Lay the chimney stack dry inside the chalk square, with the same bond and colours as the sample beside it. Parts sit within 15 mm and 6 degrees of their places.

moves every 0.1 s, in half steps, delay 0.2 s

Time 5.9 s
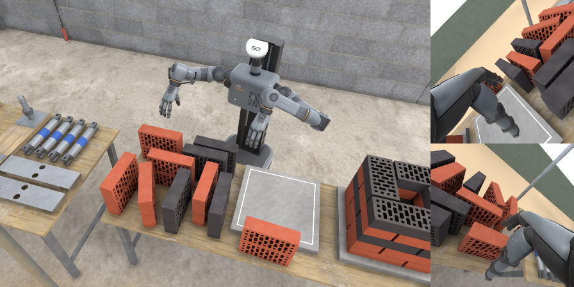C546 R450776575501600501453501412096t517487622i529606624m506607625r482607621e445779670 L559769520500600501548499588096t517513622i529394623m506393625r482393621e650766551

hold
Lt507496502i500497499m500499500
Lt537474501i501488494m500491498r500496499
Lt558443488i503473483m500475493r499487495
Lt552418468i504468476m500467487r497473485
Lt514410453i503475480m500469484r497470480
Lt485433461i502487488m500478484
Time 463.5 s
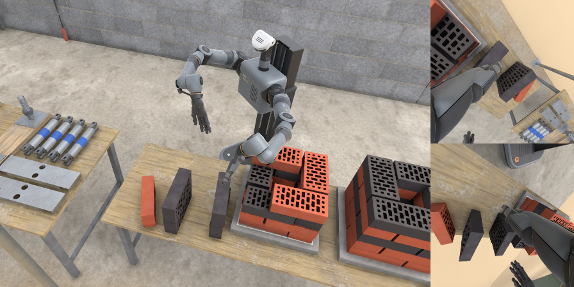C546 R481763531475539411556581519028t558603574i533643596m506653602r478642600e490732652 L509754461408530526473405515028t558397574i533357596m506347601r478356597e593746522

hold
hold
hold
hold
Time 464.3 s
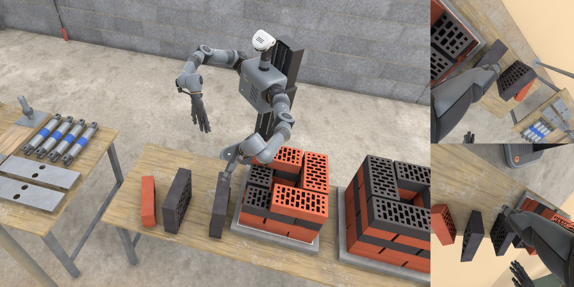C546 R481763531474539412556580519028t558603574i533643596m506653602r478642600e490732652 L508755461408530526473405515028t558397574i533357596m506347601r478356597e592746521

B505500499
B514500497
B526500494
B536499488
B545499483
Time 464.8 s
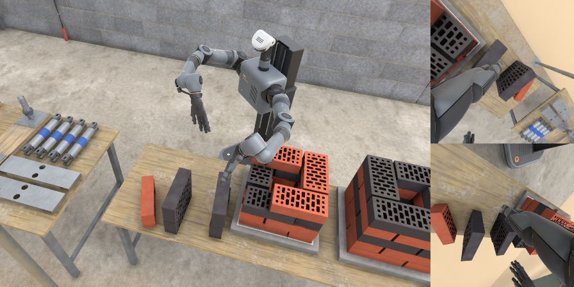C546 R477762528474539411556581519028t558603574i533643596m506653602r478642600e485732648 L505754458408530526473405515028t558397574i533357596m506347601r478356597e588746519

B552498482
B558498483
B562498484
B565498486
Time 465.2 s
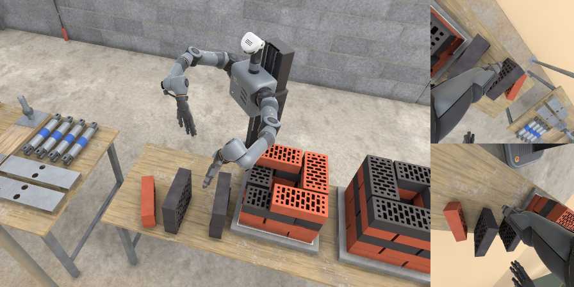C546 R455763523471539412557581517028t558603574i533643596m506653602r478642600e465732642 L480754452409530529474405516028t558397574i533357596m506347601r478356597e563746508

B565498485
B563498486
B559498488
B554498490
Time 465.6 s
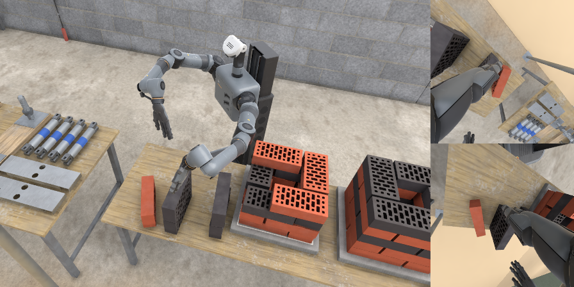C546 R424763515468539414558580515028t558603574i533643596m506653602r478642600e440732635 L446755443411530533474405517028t558397574i533357596m506347601r478356597e531746497

B547499492
B538499495
B528499497
B518499497
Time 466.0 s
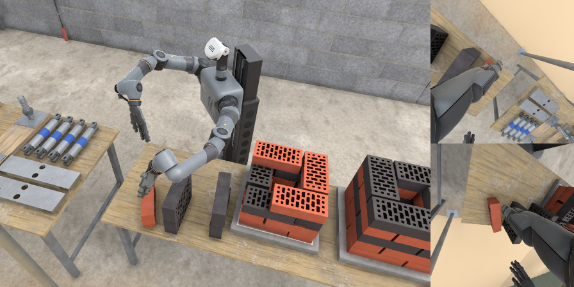C546 R398764510465539415558580513028t558603574i533643596m506653602r478642600e421732629 L417755437412530537475405518028t558397574i533357596m506347601r478356597e508746489

hold
hold
hold
hold
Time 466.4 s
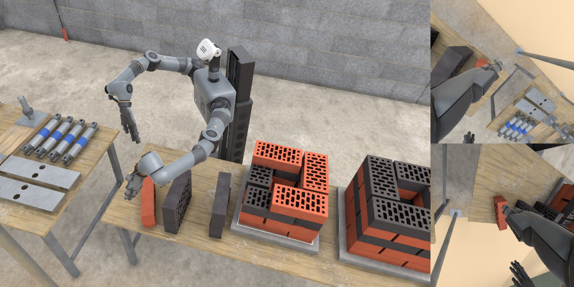C546 R393763509464539415558580513028t558603574i533643596m506653602r478642600e417732628 L412755436412530537475405518028t558397574i533357596m506347601r478356597e503746487

hold
hold
hold
hold
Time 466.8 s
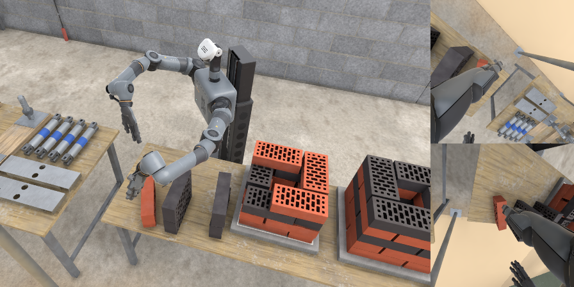C546 R393763509464539415558580513028t558603574i533643596m506653602r478642600e417732628 L412755436412530537475405518028t558397574i533357596m506347601r478356597e504746487

hold
hold
R503514497 L505512497
R509530494 L511526493
